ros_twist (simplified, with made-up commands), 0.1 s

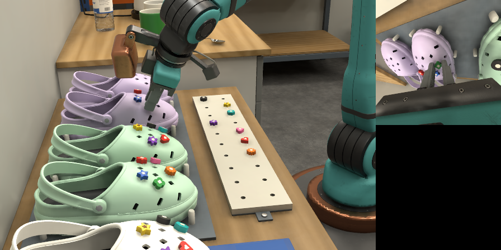R 543 360 86, 45 -24 -86, -17 92 -35, 17. Camera 264 1239 446, 20 -89 -41, -98 -21 -3

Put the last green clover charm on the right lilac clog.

twist: {linear: {x: 0.000, y: 0.001, z: 0.000}, angular: {x: -0.08, y: -0.02, z: 0.00}}
gripper: {position: 0.032}
